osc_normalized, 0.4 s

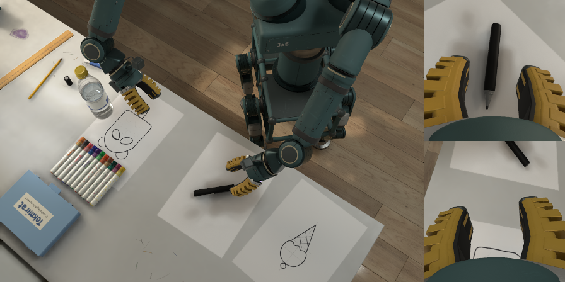R 369 -528 955, 54 54 -64, 83 -44 34, 47. L 588 -321 860, 4 -79 -61, -100 -4 0, 48. Camera 995 -363 1971, -43 -1 -90, 10 99 -5

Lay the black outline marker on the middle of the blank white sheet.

[0.000, 0.000, 0.000, 0.000, 0.000, 0.000, -0.07, -0.012, 0.127, 0.207, 0.000, 0.000, 0.000, -0.06]
